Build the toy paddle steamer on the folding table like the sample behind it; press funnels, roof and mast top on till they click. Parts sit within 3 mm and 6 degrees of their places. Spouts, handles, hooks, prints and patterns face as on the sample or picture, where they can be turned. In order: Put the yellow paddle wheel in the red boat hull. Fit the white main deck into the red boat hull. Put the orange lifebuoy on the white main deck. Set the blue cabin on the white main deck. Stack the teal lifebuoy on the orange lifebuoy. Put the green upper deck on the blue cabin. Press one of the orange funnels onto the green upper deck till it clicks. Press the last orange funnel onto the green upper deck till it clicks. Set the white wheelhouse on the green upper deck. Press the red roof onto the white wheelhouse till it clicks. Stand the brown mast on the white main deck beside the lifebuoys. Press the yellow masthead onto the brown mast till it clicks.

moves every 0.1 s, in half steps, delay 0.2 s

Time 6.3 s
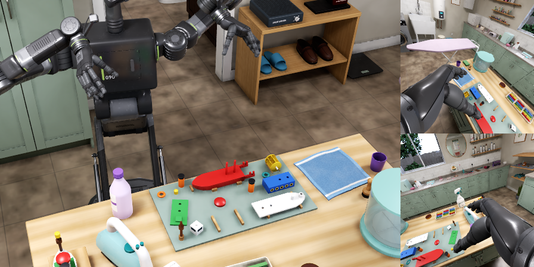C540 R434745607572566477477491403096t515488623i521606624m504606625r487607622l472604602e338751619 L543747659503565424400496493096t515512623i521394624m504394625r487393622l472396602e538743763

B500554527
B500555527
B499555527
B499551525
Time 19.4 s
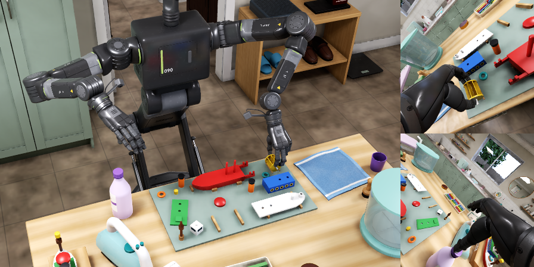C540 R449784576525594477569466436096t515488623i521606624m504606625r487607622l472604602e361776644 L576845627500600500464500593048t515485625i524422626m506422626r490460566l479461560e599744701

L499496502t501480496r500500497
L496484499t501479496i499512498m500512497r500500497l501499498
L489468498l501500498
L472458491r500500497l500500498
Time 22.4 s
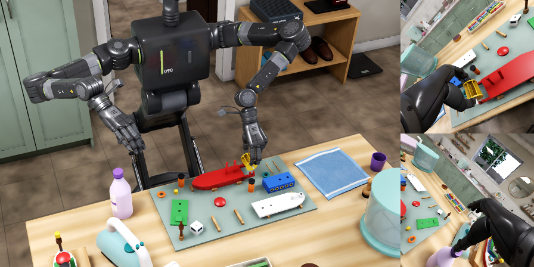C540 R449784576525594477569466436096t515488623i521606624m504606625r487607622l472604602e361776644 L551834618499600500464499593044t515482624i524423625m506423625r490458556l478459551e593747689

L501500503
L501502503500498500500
L502506504
L502506504
L502504504
hold
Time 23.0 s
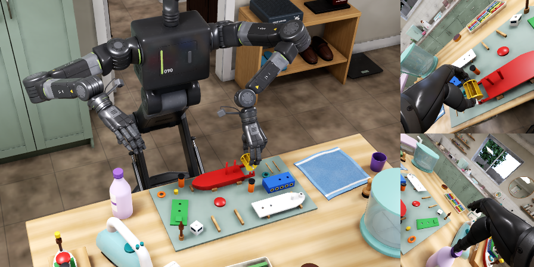C540 R449784576525594477569466436096t515488623i521606624m504606625r487607622l472604602e361776644 L551835618499600500463499593044t515482624i524423625m506423625r490458556l478459551e593747688

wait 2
R501496503
Re503510495 L502496501e501504503
R501494503e506520492 Le503508507
R502496504e509528487 Le504512508
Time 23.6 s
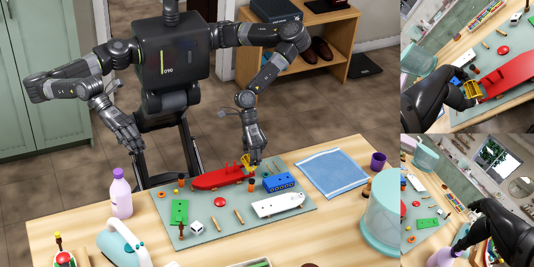C540 R449784576525594477569466436096t515488623i521606624m504606625r487607622l472604602e361776644 L551836618499600500463499593044t515482624i524423625m506423625r490458556l478459551e593748688

Re509528487 Le503512509
R502498504e509528487 Le504516508
R501498503e509526487 L501498503e504516508
R502496501e507518490 Le502512504
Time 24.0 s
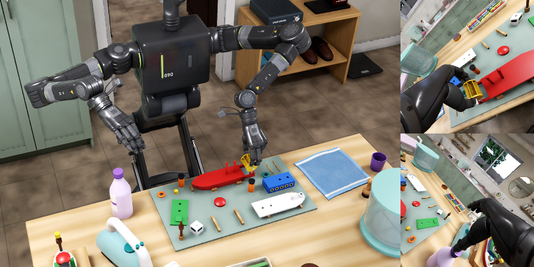C540 R449783576525594477569466436096t515488623i521606624m504606625r487607622l472604602e363781642 L552836618499600500463499593044t515482624i524423625m506423625r490458556l478459551e594750690

Re504508493 L501500503
hold
hold
hold
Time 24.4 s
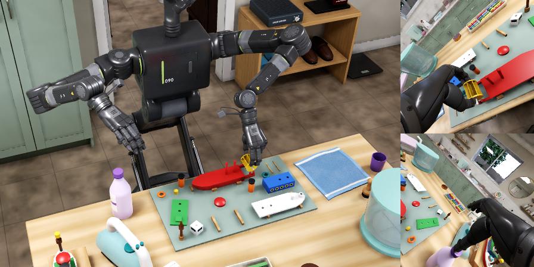C540 R449783575525594477569466436096t515488623i521606624m504606625r487607622l472604602e364785640 L551836618499600500463499593044t515482624i524423625m506423625r490458556l478459551e595753691

L501496503
L501494503
L501498503
L501508503
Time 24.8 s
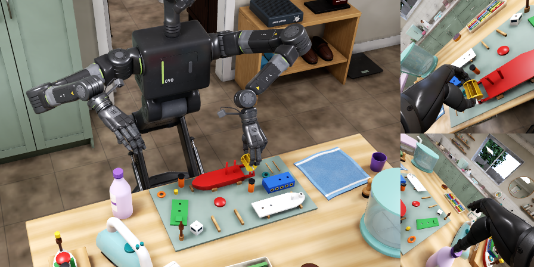C540 R449784575525594477569466436096t515488623i521606624m504606625r487607622l472604602e364785640 L551835618499600500463499593044t515482624i524423625m506423625r490458556l478459551e595753691

L501518503
L501522503
L502520501
L503518502
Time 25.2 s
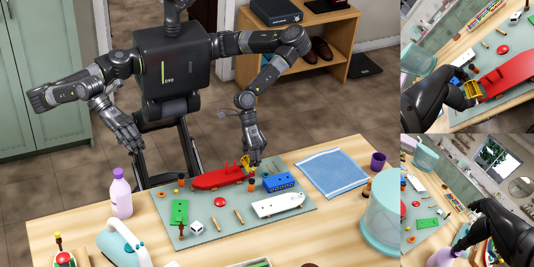C540 R449784576525594477569466436096t515488623i521606624m504606625r487607622l472604602e364785640 L551838618499600500463499593044t515482624i524423625m506423625r490458556l478459551e595753690

L502514504
L501512503
Lt502478495i499510498m499510498r500499499
hold
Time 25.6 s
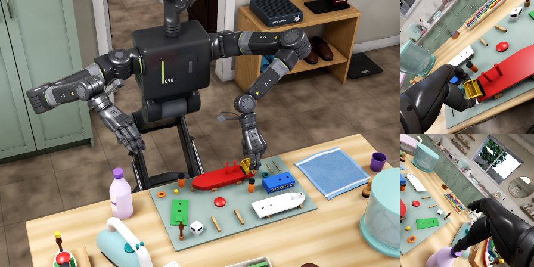C540 R449784575525594477569466436096t515488623i521606624m504606625r487607622l472604602e364785640 L551842618499600500463499593044t515482624i524423625m506423625r490458556l478459551e595756689

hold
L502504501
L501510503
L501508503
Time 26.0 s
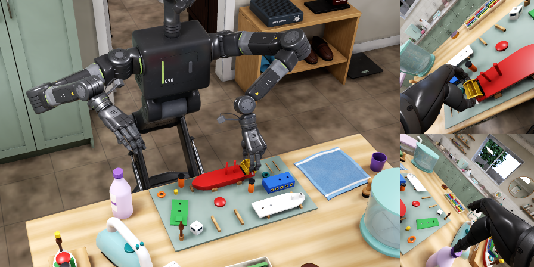C540 R449784575525594477569466436096t515488623i521606624m504606625r487607622l472604602e364785640 L551842618499600500463499593044t515482624i524423625m505423625r490457556l478459551e595756688

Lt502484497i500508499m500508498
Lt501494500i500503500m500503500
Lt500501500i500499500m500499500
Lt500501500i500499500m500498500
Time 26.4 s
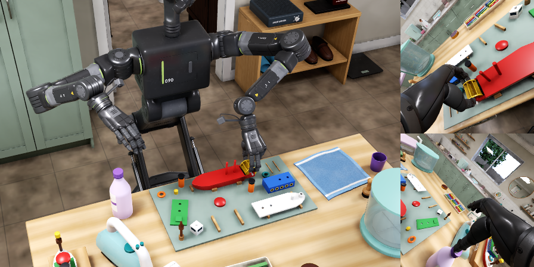C540 R449784576525594477569466436096t515488623i521606624m504606625r487607622l472604602e364785640 L551843618500600500463500593044t515482624i524423625m505423625r490457556l478459551e594757688

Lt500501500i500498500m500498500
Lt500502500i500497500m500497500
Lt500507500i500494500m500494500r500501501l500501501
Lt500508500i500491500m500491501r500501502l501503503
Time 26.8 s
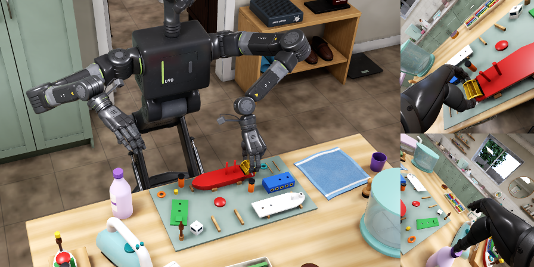C540 R449784576525594477569466436096t515488623i521606624m504606625r487607622l472604602e364785640 L551843618500600500463500593048t515484624i524422625m505422625r490457556l478459551e594757688

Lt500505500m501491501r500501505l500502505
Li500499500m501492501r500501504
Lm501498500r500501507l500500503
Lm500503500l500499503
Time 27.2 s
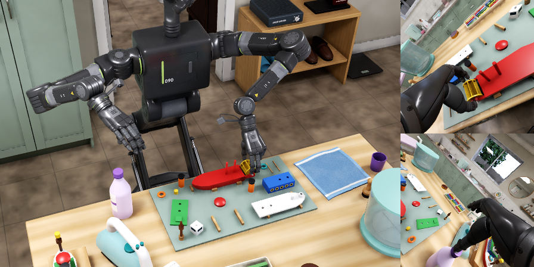C540 R449784576525594477569466436096t515488623i521606624m504606625r487607622l472604602e364785640 L551844618500600500463500593064t515491624i524413625m506413626r490459559l478461554e594757688

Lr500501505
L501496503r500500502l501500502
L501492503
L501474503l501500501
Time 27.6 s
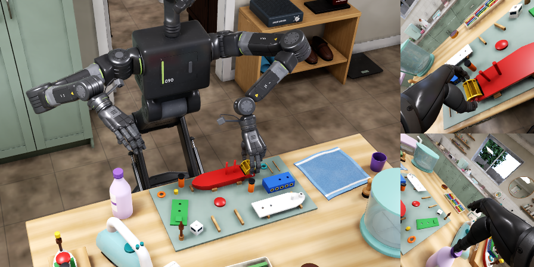C540 R449784575525594477569466436096t515488623i521606624m504606625r487607622l472604602e364785640 L551844618499600500463499593062t515491624i524415625m506414626r490460566l478460558e594757688

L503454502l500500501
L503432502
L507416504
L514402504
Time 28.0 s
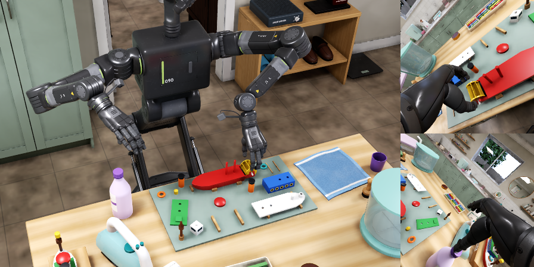C540 R449784575525594477569466436096t515488623i521606624m504606625r487607622l472604602e364785640 L552838618499600500463499593062t515491624i524415625m506415626r490460566l479461559e594754689

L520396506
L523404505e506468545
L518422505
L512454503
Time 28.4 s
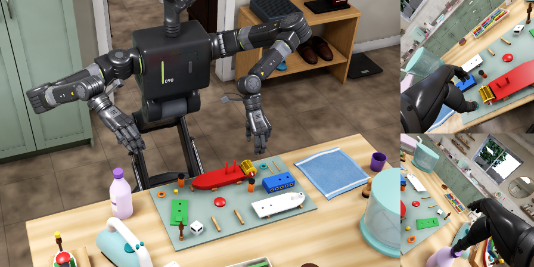C540 R449784575525594477569466436096t515488623i521606624m504606625r487607622l472604602e364785640 L554818619500600500463500593062t515491624i524415625m506415626r490460566l479461559e595744698

hold
hold
R501498503
hold
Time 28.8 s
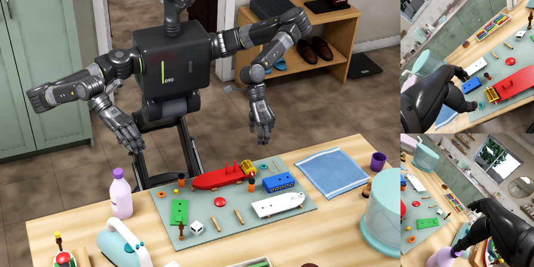C540 R449784576525594477569466436096t515488623i521606624m504606625r487607622l472604602e364785640 L556810619499600500463499593062t515491624i524415625m506415626r490460566l479461559e595741703

hold
L502498504
hold
L508498506499498504500
L513496509499492509500
L520494513498488511500
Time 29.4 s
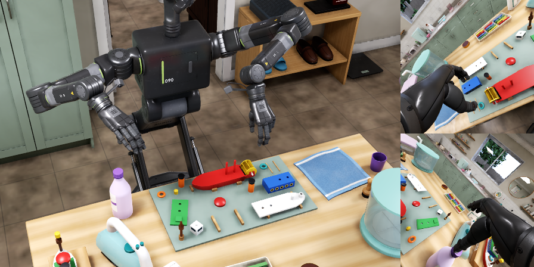C540 R449784576525594477569466436096t515488623i521606624m504606625r487607622l472604602e364785640 L556810619499600500463499593062t515491624i524415625m506415626r490460566l479461559e595741703

L523494515497484515500e512500529
L528494519496480521500e515502539
L533490522495476526500e518506545
L537490527495472530500e521510555
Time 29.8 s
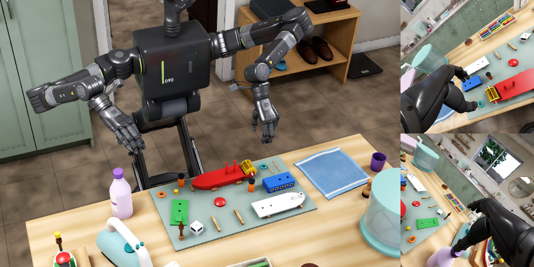C540 R449784576525594477569466436096t515488623i521606624m504606625r487607622l472604602e364785640 L560809621492600499456497590062t515491624i524415625m506415626r490460566l479461559e598742707

L539490528494468534500e522514560
L538490530493466539500e523522563
L538490533492462545500e523528570
L538488533491460549500e522534575
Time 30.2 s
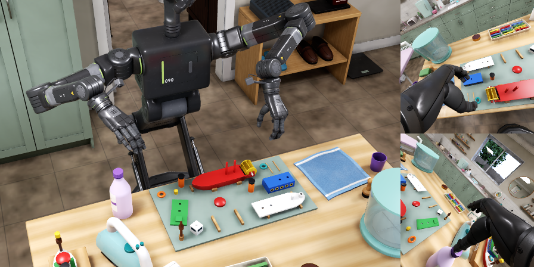C540 R449784576525594477569466436096t515488623i521606624m504606625r487607622l472604602e364785640 L565808625475597493443491582062t515491624i524415625m506415626r490460566l479461559e602744718

L542486535490460551500e520542578
L549484535488462547500e518550581
L562482536486464539500e514560584
L576482538486468529500e509564585
